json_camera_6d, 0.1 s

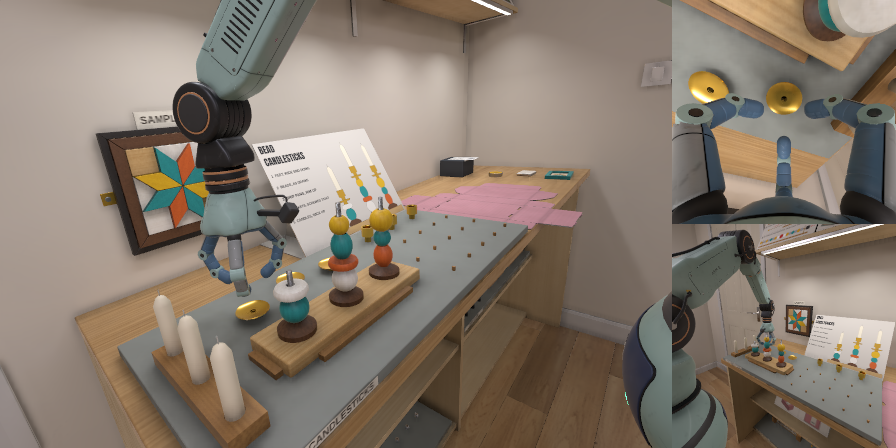R -137 92 509, 9 95 30, -75 27 -60, 49, tips 0 -33 134, 28 17 133, -28 16 133. Base. Camera 1109, -9 -95 -31
{"arm": {"position": [-0.137, 0.092, 0.509], "rotation": [0.655, 0.172, -0.736, -0.750, 0.268, -0.605], "gripper": 0.049, "thumb": [0.000, -0.033, 0.134], "index": [0.028, 0.017, 0.133], "middle": [-0.028, 0.016, 0.133]}, "base": [0.000, 0.000, 0.000]}

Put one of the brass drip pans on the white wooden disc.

{"arm": {"position": [-0.134, 0.115, 0.515], "rotation": [0.655, 0.171, -0.736, -0.750, 0.269, -0.604], "gripper": 0.050, "thumb": [0.000, -0.033, 0.134], "index": [0.028, 0.017, 0.133], "middle": [-0.029, 0.016, 0.133]}, "base": [0.000, 0.000, 0.000]}
